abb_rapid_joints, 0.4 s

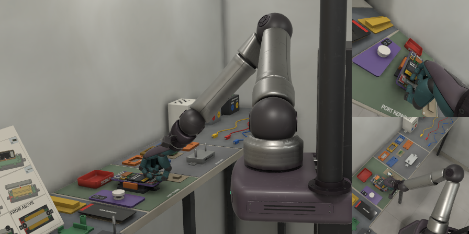R joints 90 58 50 119 32 -19 -83, 425 -291 28, 8 -3 -100, 94 -34 9, 5, tips 18 33 107, 18 62 108, 6 44 74, -10 40 66, -21 39 60. Torso joints 701. Camera 44 1336 638, 18 -95 -24, -98 -17 -4
MoveAbsJ [90.2,57.9,50.3,118.6,31.6,-19.3,-82.7], vmax, fine, tool0;
g_MoveTo 5.0;
Set_thumb [17.6,32.6,106.5];
Set_index [17.9,61.7,107.6];
Set_middle [6.4,43.7,74.4];
Set_ring [-9.9,40.4,65.9];
Set_little [-21.3,39.0,59.6];
Set_torso [701.0];

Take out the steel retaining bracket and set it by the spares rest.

MoveAbsJ [90.2,58.2,50.3,118.4,31.3,-19.4,-82.7], vmax, fine, tool0;
g_MoveTo 0.6;
Set_thumb [17.7,37.8,106.2];
Set_index [18.9,56.7,107.6];
Set_middle [6.4,43.8,74.5];
Set_ring [-9.7,40.4,66.6];
Set_little [-21.2,39.0,60.3];
